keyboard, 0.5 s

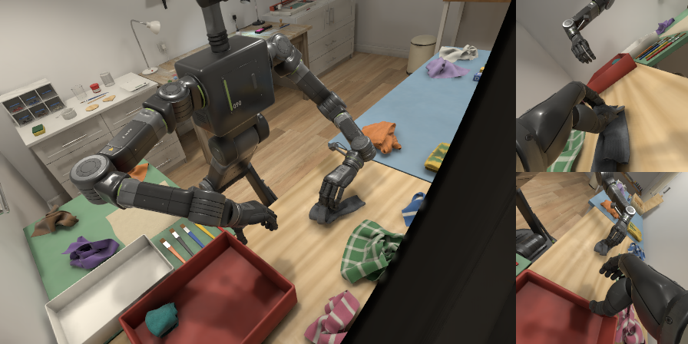R -119 639 513, 1 100 -1, 73 0 68, 60, tips 15 9 124, 21 84 125, 4 84 125, -13 85 122, -28 87 109. L 103 759 704, -39 84 -38, 61 54 58, 1, tips 17 -43 122, 20 -61 126, 4 -58 125, -13 -52 122, -27 -54 109. Base. Camera 1619, -11 64 76, 99 17 0

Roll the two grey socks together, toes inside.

L> d11 f12 w8 k8 e1 j9 x1
